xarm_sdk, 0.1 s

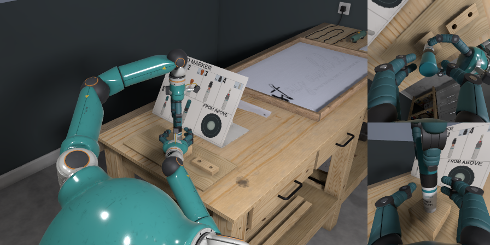R 577 287 110, 82 57 -5, 57 -82 0, 50, tips 0 -34 146, 12 33 146, -12 32 146. L 581 290 170, 0 1 -100, -72 -69 -1, 50, tips 0 34 146, 12 -33 147, -12 -33 147. Camera -430 -521 914, 68 53 -51, 61 -79 0
right.set_servo_cartesian([576.7, 286.8, 109.6, 175.6, -87.1, 38.9])
right.set_gripper_position(335)
right.move_thumb(0.0, -34.2, 145.6)
right.move_index(11.5, 32.8, 146.1)
right.move_middle(-11.5, 32.4, 146.2)
left.set_servo_cartesian([581.4, 289.8, 170.0, -179.6, 0.5, -46.4])
left.set_gripper_position(338)
left.move_thumb(0.0, 34.3, 145.7)
left.move_index(11.5, -33.1, 146.9)
left.move_middle(-11.5, -32.8, 146.9)

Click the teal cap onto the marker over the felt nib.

right.set_servo_cartesian([567.8, 281.1, 110.9, 175.7, -87.1, 38.8])
right.set_gripper_position(340)
right.move_thumb(0.0, -34.1, 145.6)
right.move_index(11.5, 32.9, 146.1)
left.set_servo_cartesian([581.5, 289.9, 181.8, -179.6, 0.5, -46.4])
left.set_gripper_position(343)
left.move_thumb(0.0, 34.4, 145.6)
left.move_index(11.5, -33.8, 146.8)
left.move_middle(-11.5, -32.9, 146.9)
